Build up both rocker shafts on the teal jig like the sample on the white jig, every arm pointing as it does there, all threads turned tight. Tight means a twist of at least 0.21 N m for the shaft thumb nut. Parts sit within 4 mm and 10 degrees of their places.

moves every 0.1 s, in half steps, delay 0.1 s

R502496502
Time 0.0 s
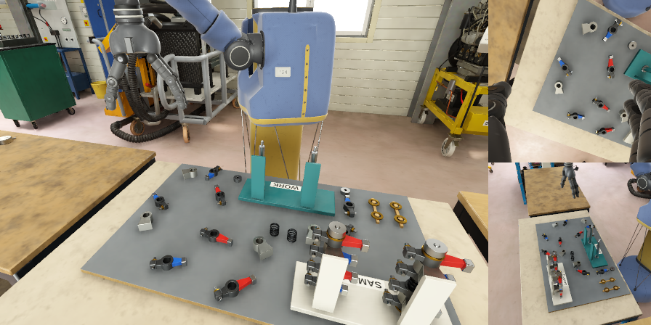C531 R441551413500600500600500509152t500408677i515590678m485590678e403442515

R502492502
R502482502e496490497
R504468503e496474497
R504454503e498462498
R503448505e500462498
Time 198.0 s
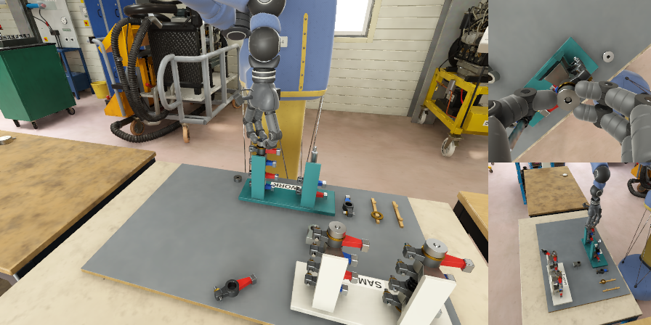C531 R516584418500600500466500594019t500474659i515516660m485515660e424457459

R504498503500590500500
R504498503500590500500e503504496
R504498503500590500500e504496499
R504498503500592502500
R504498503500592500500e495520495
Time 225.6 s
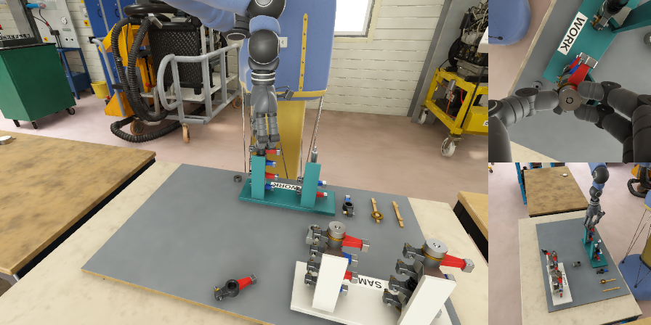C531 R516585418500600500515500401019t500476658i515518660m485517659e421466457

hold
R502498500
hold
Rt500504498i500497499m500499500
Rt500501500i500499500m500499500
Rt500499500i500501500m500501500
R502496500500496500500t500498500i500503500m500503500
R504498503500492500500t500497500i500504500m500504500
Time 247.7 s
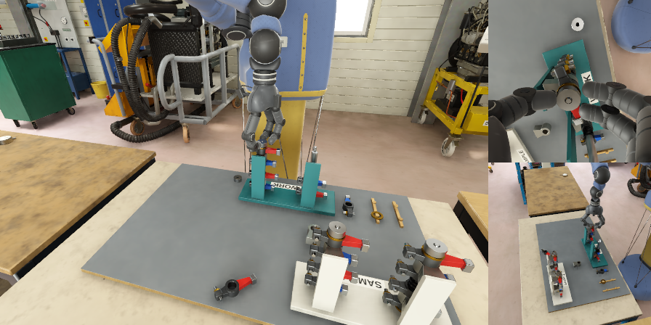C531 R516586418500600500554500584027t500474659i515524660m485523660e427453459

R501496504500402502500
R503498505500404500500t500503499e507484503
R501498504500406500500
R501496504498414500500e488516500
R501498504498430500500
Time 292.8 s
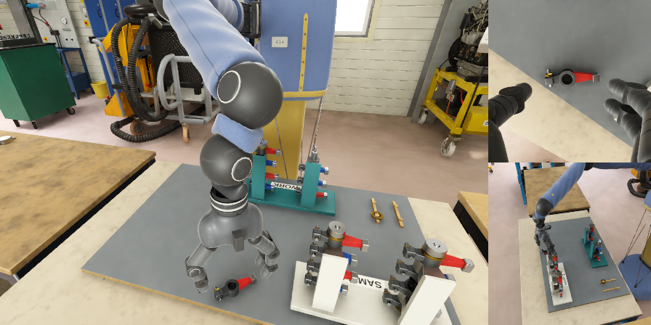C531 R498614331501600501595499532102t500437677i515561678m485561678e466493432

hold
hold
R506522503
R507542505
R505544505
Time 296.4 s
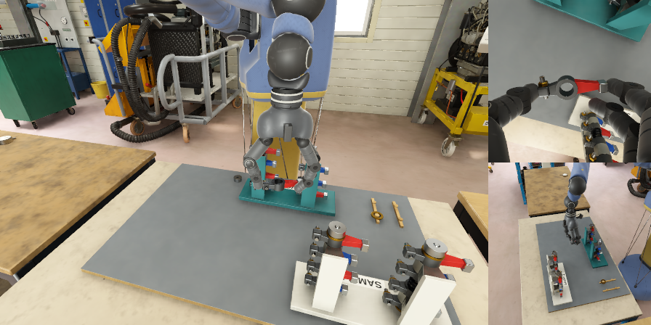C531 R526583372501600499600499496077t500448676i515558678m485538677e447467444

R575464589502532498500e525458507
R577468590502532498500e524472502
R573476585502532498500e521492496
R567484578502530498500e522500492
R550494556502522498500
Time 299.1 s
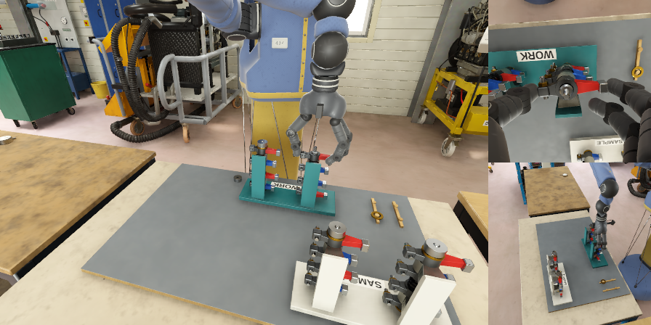C531 R552586406503600503592499460080t500446676i515559678m485538677e454466442

Rt500497500i500503500m500504500
Rt500496500i500504500m500505500
Rt500493500i500508500m500517501
Rt500495500i500505500m500517501
Ri500501500m500514501
Ri500496500m500507500
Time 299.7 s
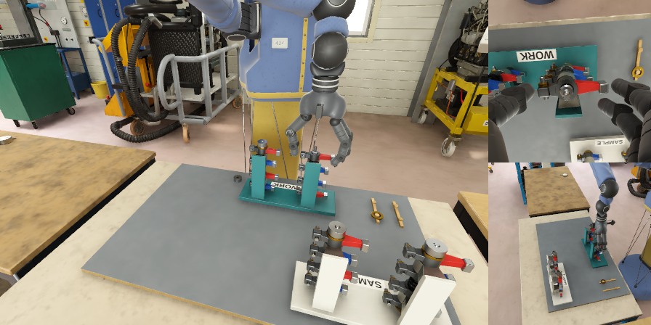C531 R552586406503600503592499460098t500440676i515566678m485554678e454466442

R504494503i500494500
R504480503i500494500
R502464502
R502450502
R502446502
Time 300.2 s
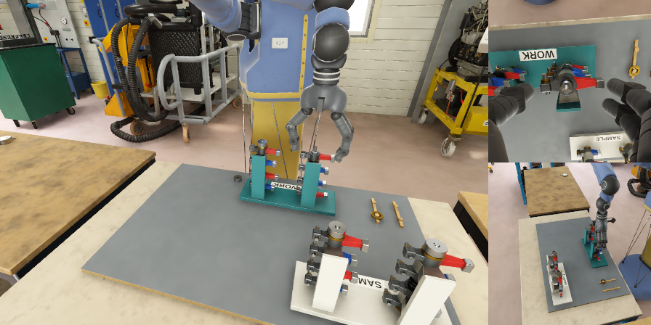C531 R552581406503600503592499460097t500440676i515560678m485558678e454464443

R502452502e500476510
R504464503e502478509
R504480503
hold
R502498502
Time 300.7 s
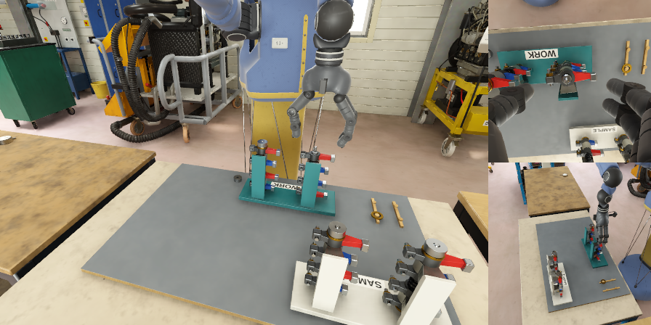C531 R552572406503600503592499460097t500440676i515559678m485558678e454457445

hold
Rm500501500
Rt500495501i500504501m500505501
Rt500489503i500513502m500515502
Rt500474502i500520502m500523502
Rt500476500i500526499m500522500
Rt500482498
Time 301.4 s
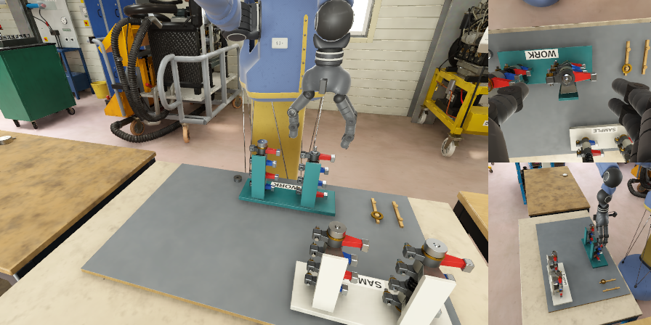C531 R552572406503600503592499460122t500428679i515571680m485572680e454457445

Rt500491498i500511498m500510498
Rt500495498
hold
R504496501t500504500i500496500m500496500
R511492498t500512500i500488500m500488500e510492500
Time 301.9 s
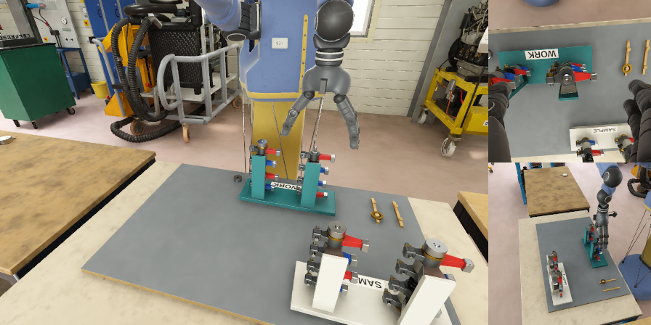C531 R552572406503600503592499460152t500408677i515590678m485590678e454457445

R519488495t500512500e522480502
R530488491498498502500t500510499i500490499m500490499e536472501
R541490485498496502500t500508499i500490499m500490499e546480494
R554494482500494500500t500507500i500489500m500489500e555494488
R561500479500494500500t500506500i500488500m500488500
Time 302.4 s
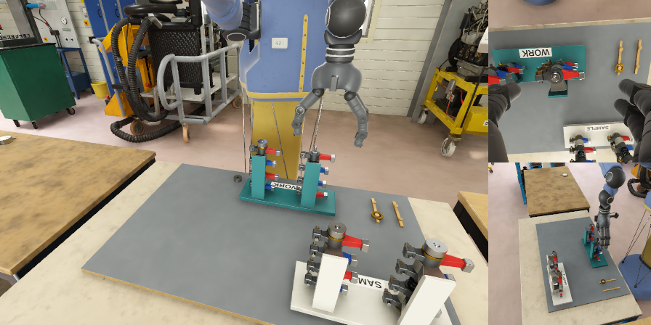C531 R559570403502600502592499461129t500423676i515575678m485574678e462452445

R566504476498496502500t500506500i500487500m500488500
R570510475498494502500t500507500i500488500m500488500
R570518477498494502500t500508500i500488500m500488500
R568524476498494502500t500508500i500488500m500488500e570520483
R563532477496494499500t500509500i500488497m500488497e568524482
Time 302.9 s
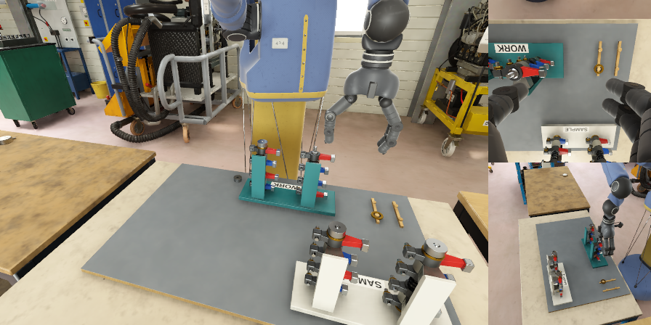C531 R576573396501600502594500466101t500433677i515557678m485557678e482454441

R559538481496496499500t500509500i500488492m500488492e562532483
R552548483498496500500t500510500i500488487m500488487e558540483
R546554484498496500500t500510500i500488485m500488485
R537560487t500510498i500489489m500489489
R530564491498498500500t500512490i500495494m500496494e530566479
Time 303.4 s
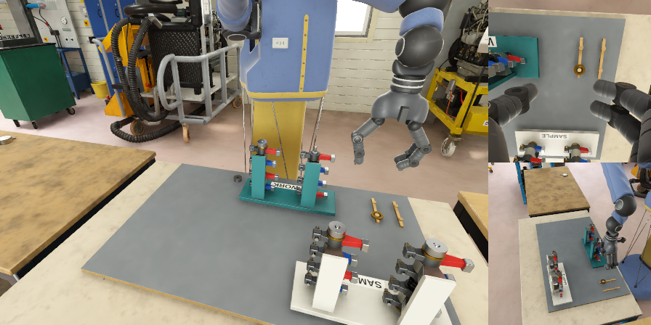C531 R592585390500600501596500471067t500447677i515537666m485537666e499462437

R521570496t500512485i500497498m500498498e524568480
R514572499t500512485i500497500m500497500e521554486
R508568500t500510490m500497500e517552487
R504564501t500506498i500499500m500499500e510552488
R501556504t500498504i500497499m500498499e506542491
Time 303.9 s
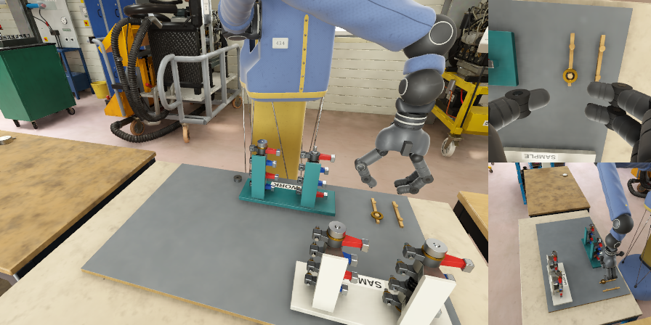C531 R597605388500600501596500472042t500465660i515530660m485530660e506477433

R501544504t500495503i500499500m500499500
R502532502t500500498
R502522502t500504496
R502510502
Rt500503499
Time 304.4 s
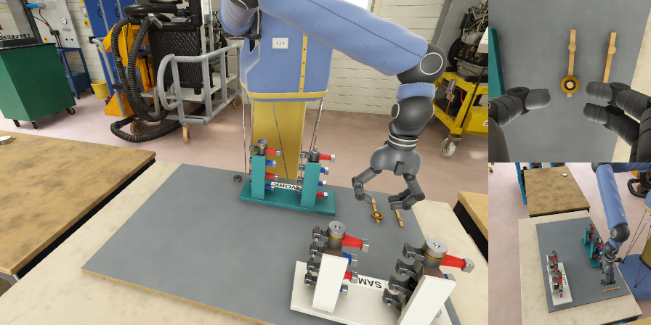C531 R597617389500600501596500472040t500466660i515528660m485528660e507485431

Rt500502500
Rt500502500
R502502500
R502522502498498502500
R502542502
R502544502
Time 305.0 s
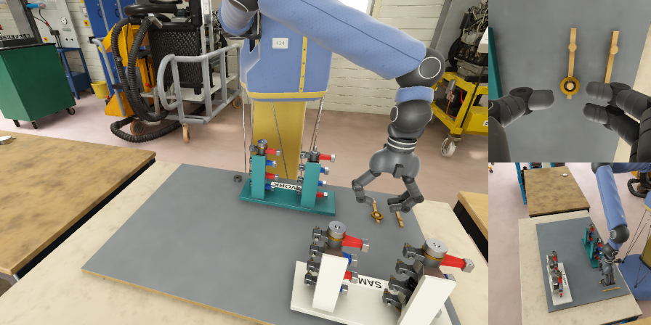C531 R597619389500600500596500472036t500470659i515528660m485528660e507487431

R500536502
R502518502
hold
hold
hold
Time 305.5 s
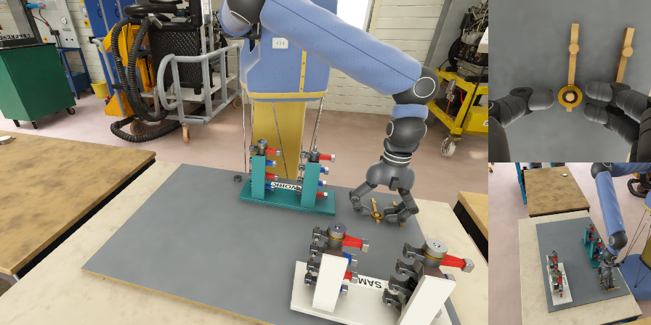C531 R597627388500600500596500473036t500470659i515528660m485528660e508492430

Rt500504500i500496500m500496500
Rt500505500i500495500m500495500
Ri500495500m500495500
Rt500503500i500495500m500495500
Rt500503500i500495500m500495500
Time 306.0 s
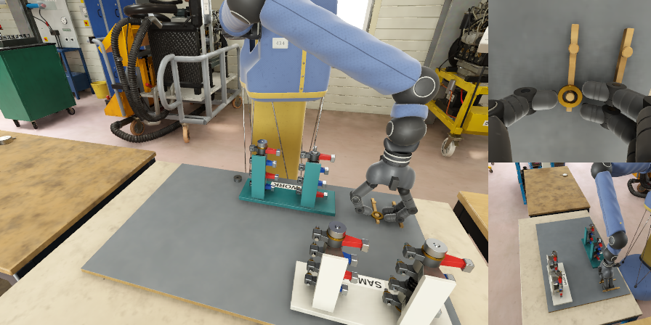C531 R597627388500600500596500473027t500474659i515524660m485524660e508492430

Ri500495500m500495500
Rt500503500i500495500m500495500
Rt500499499i500499500m500499500
Rt500501498i500499499m500499499
R500500502t500503497i500498498m500498498
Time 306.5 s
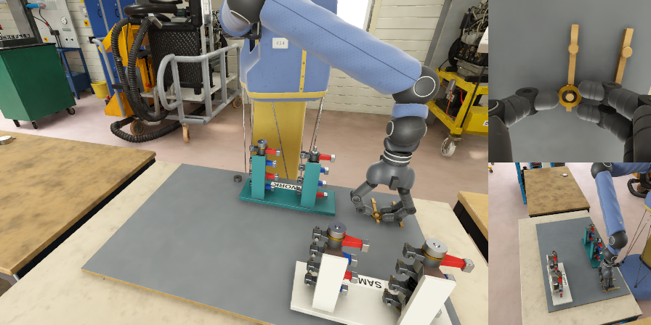C531 R597627388500600500596500473021t500476659i515519661m485520661e508492430

hold
R502498502t500504499i500497499m500497499
hold
hold
R502490502e506494501
R502480502
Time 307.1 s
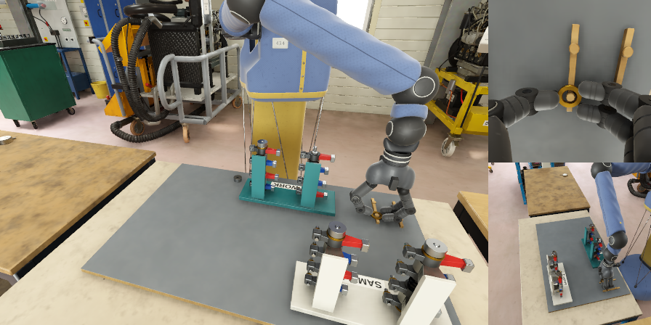C531 R597627388500600500596500473021t500476659i515519660m485520660e508492430

R502472502
R502464502
R500440500
R498416502e492450509
R488396508e481434513
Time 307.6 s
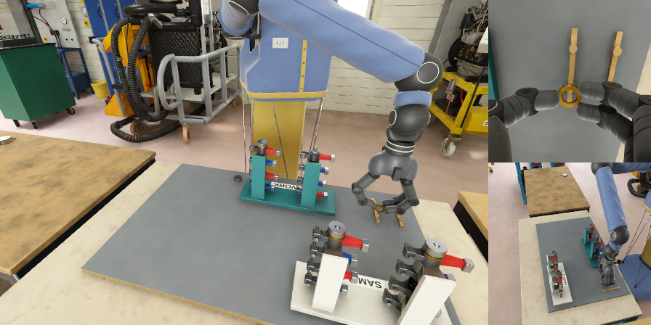C531 R597618389500600499596500473021t500476659i515520660m485520660e507486431

R477386516e466430516
R457390522e448434517
R440396527e431434520
R426412535e421442522
R415424541e410450526
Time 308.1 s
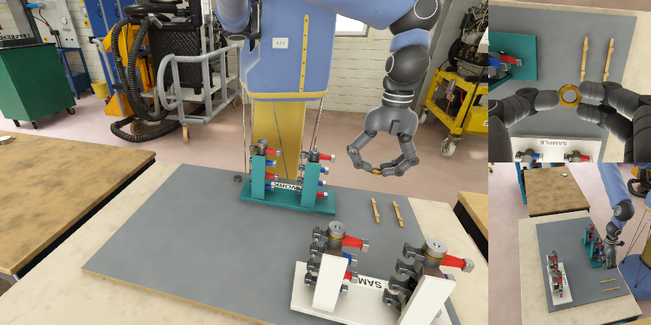C531 R587590393500600499596500473021t500476659i515520660m485520660e493466435

R406440545e401460528
R400456546e399468530
R402478547e401486526
R413500543e415500521
R441520530e445512510
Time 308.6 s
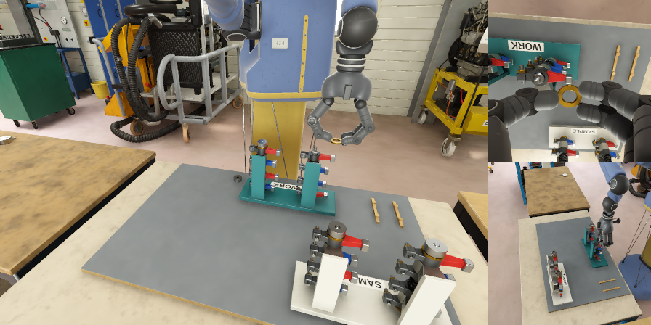C531 R561575404500600498596499473021t500476659i515520660m485520660e465454443

R473526515e476518499
R493518507
R501504504
R501498504502500500500
hold
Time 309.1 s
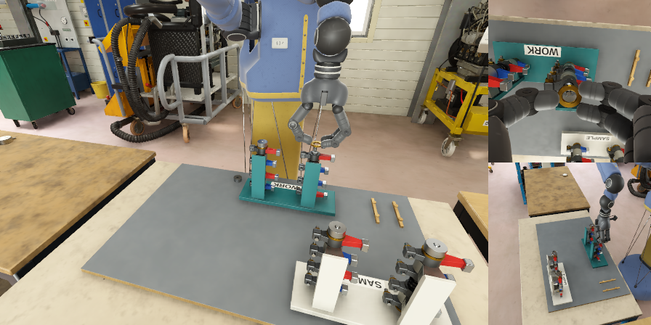C531 R552580408500600500596500473021t500476659i515520660m485520660e457456445

hold
R502510500
R502520500500502500500
R502522500
R502518500
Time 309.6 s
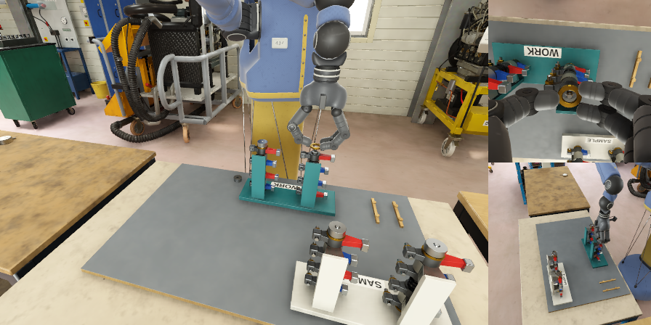C531 R552582408500600500596500472021t500476659i515520660m485520660e457458444

R502514502
R501512504
R501508504
hold
hold
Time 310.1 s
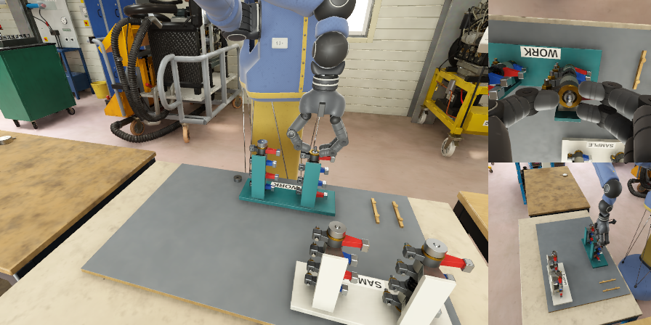C531 R552587408500600500596500472021t500476659i515520660m485520660e457461443

hold
Rt500501499i500498499m500498499
Rt500501500i500499500m500499500
Rt500498500i500502500m500502500
Rt500497500i500503500m500503500
Rt500495500i500505500m500505500
Rt500494501i500507500m500506500
Rt500495501i500505500
Rt500496501
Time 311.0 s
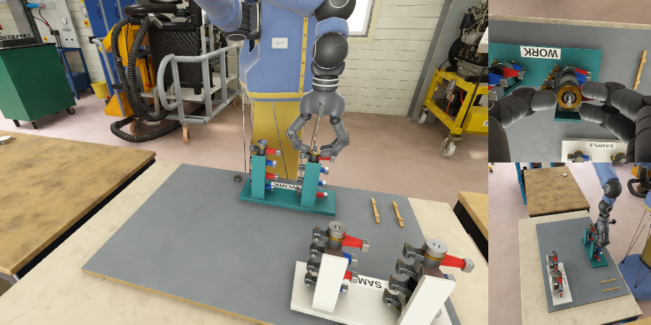C531 R552587408500600500596500472029t500472658i515524660m485524660e457461443

hold
hold
Rt500499500
hold
Rt500501500
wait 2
R502476500t500498500i500502500m500502500
R500454502500498500500e495472513
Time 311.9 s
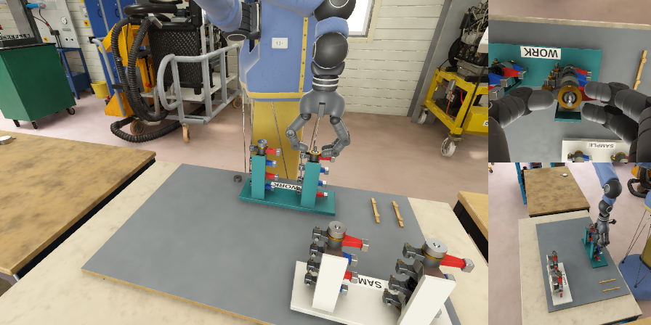C531 R552587408500600500596500472035t500470659i515527660m485527660e457461443

R488438510500488500500t500499500
R472434519500474500500t500501500
R445442532500454500500
R422458544500434500500e428460549
R411478550500426500500e421470552
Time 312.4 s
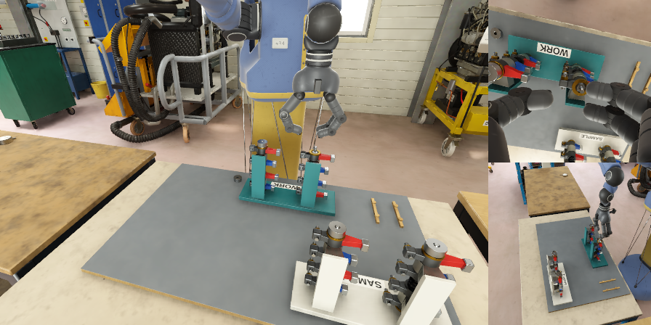C531 R545572412500600500600500492037t500469659i515529660m485529660e449451450

R409496552500422502500e419486550
R409516552500422502500e420500548
R409528552502422502500e418510546
R411542548502426502500e424520538
R416558547502428502500e429530533
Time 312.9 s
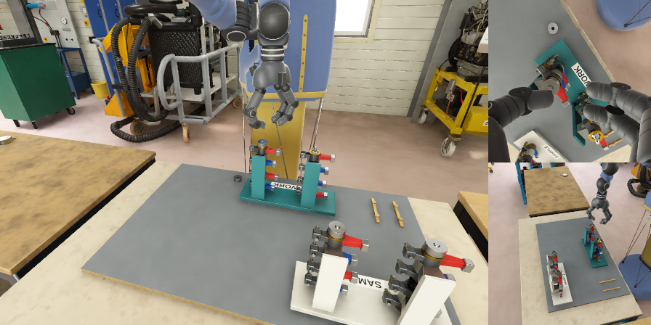C531 R519574425501600499579500562037t500469659i515529660m485529660e426447465

R427574543500436502500e436542525
R438586539500446500500e446552514
R454596528500460502500e462560497
R470604519500472502500e477566483
R486602512500486500500e495568475
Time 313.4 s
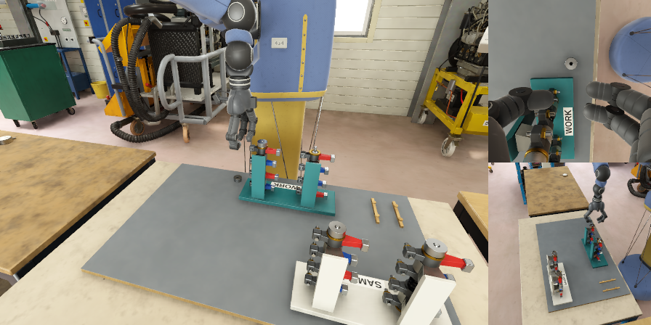C531 R499599436500600500532500595037t500469659i515529660m485529660e410462468

R497592506
R501570504e494568478
R501546504e486570489
R500522502e484546499
Re491520502
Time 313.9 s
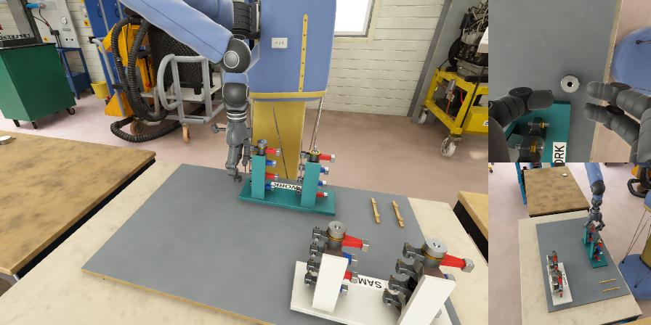C531 R497618437500600500528499596037t500469659i515529660m485529660e409476463

hold
hold
hold
hold
R500520502500500502500e488534498
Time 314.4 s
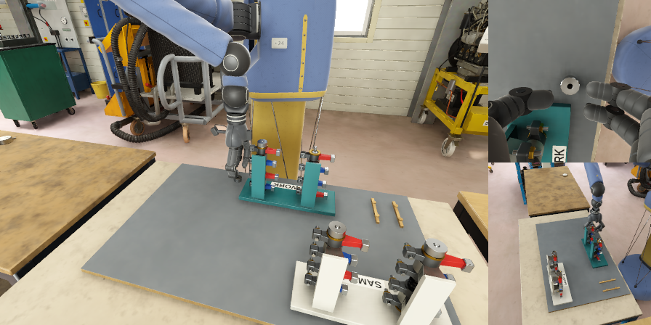C531 R497619437501600500528500596037t500469659i515529660m485529660e408478463

R497542504e487568493
R497546504e480576498
R500536502e477568504
R502518502e489542502
hold
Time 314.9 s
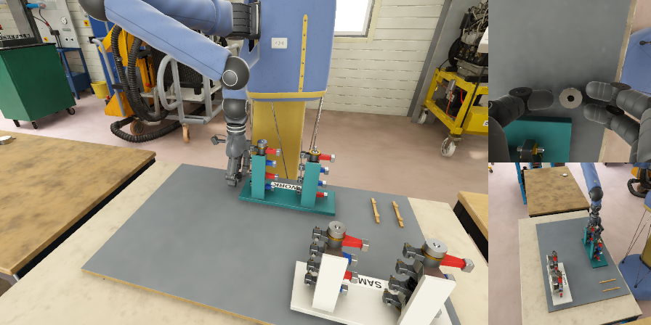C531 R496629437500600500528500596037t500469659i515529660m485529660e405492462

hold
hold
Rt500505500i500495500m500495500
hold
R502498502t500505500i500495500m500495500
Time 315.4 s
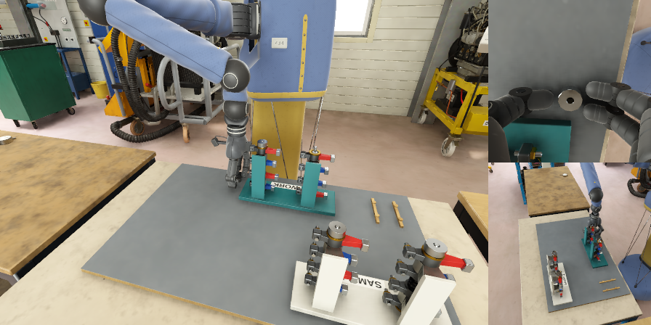C531 R496629437500600500528500596036t500470659i515528660m485528660e405494462

Rt500503500i500495500m500495500
Rt500502500i500495500m500495500
Rt500502500i500495500m500495500
Rt500503500i500495500m500495500
Rt500499500i500495500m500499500
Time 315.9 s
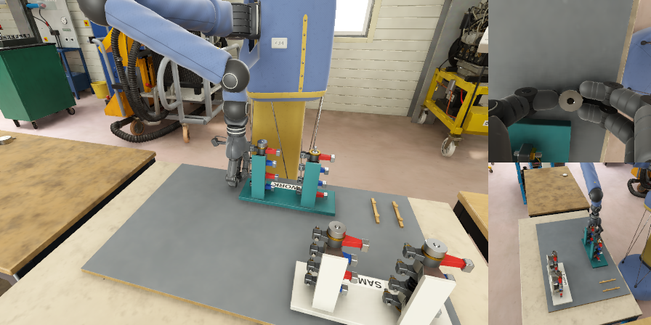C531 R496629437500600500528500596023t500475659i515520660m485520660e405494462

Rt500501499i500499499m500499499
Rt500503498i500498498m500497498
Rt500506497i500497497m500496497
Rt500504498i500498498m500497498
Rt500505499i500497499m500496499
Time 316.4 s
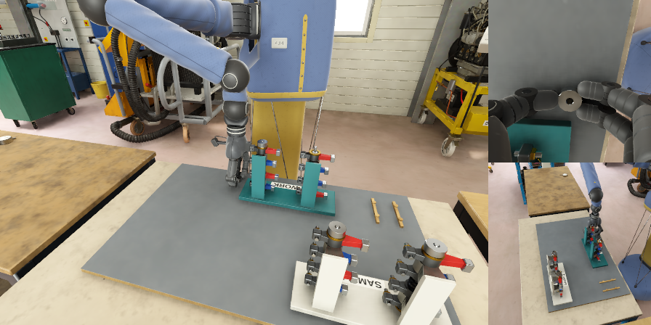C531 R496629437500600500528500596020t500476658i515518660m485519660e405494462

hold
Ri500496499
Rt500504498
hold
R502496502m500495498
R502488502t500505498
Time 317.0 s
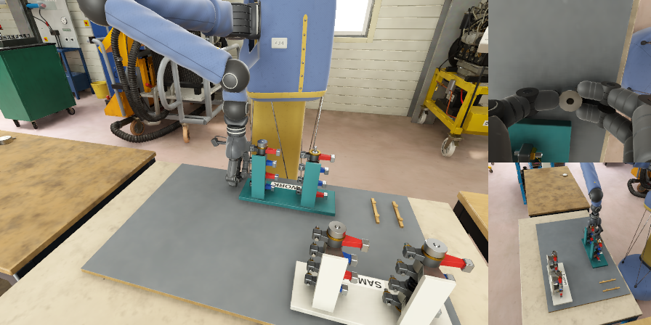C531 R496629437500600500528500596019t500477658i515518660m485519660e405494462

R502480500
R502472500
R502462502
R502436502t500506497i500495498
R504410503e488450522
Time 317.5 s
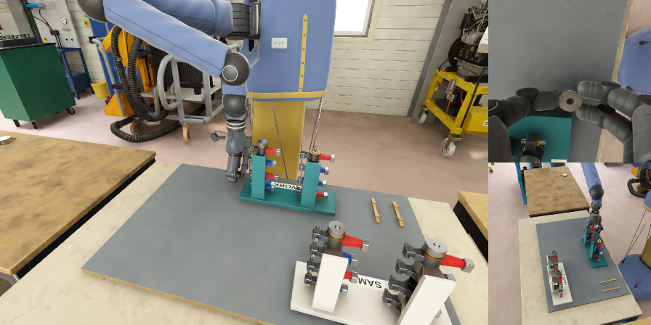C531 R496624437500600500528500596019t500477658i515518660m485519660e404491463

R504390503m500494497e489436526
R504380501502498500500e488436530
R509374498502490500500e494432529
R516378493500478500500e506432523
R531398486500456502500e519440506
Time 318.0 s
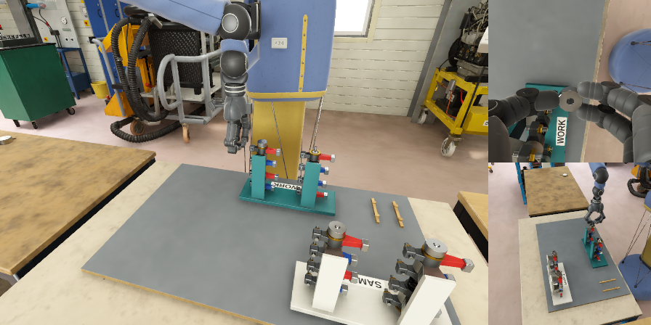C531 R497594437500600500525500597019t500477658i515518660m485519660e401473471

R545420480502434502500e537450489
R553444476502422500500e545460480
R556460472502418500500e547462476
R556472474500416500500e559442481
R553480476498416500500e560446483
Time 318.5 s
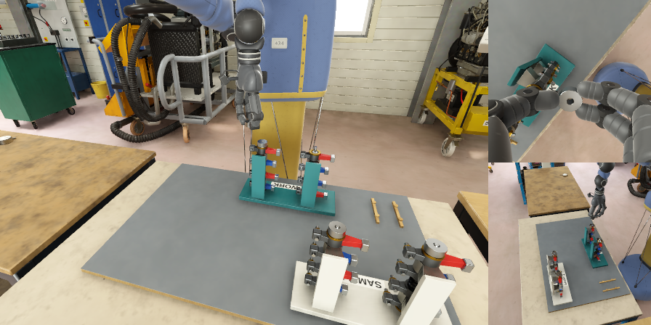C531 R510574430500600500457500590019t500477658i515518660m485519660e416454467

R553484476498416500500e553470479
R554490474500416500500e548486474
R554496474500414500500e550488473
R553500476500416500500e544502470
R553500476498416500500e542510469
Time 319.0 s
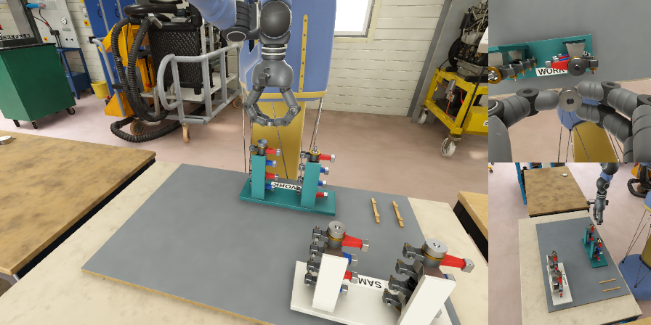C531 R523572423500600500407500537019t500477658i515518660m485519660e429448462

R553502476498416498500e546502474
R555504476500416498500e553494476
R555508476500416500500e557492476
R556512474498416500500e557494476
R554512474498416500500e557496478
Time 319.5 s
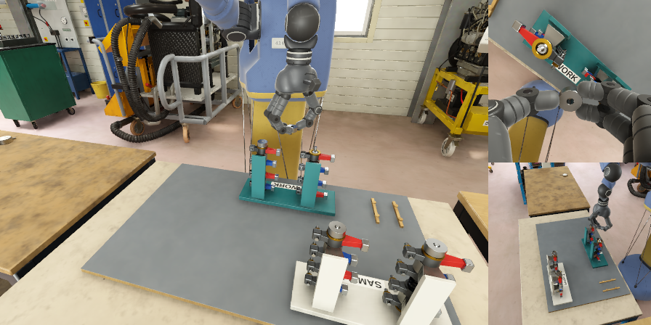C531 R538574416500600501409500458019t500477658i515518660m485519660e445446454

R549514477498420500500e555498480
R545518480498428500500e550502481
R536518484498444500500e539504485
R526516491500462498500e527508489
R513508496500480498500
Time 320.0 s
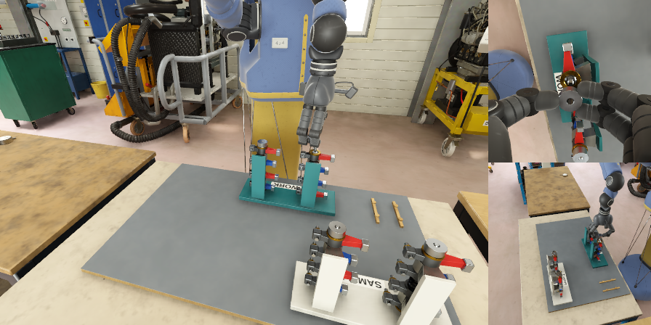C531 R550579409499600500458500409019t500477658i515518660m485519660e461445449

R504500501
R502496502498500500500
hold
R504498503
R506502503500502502500
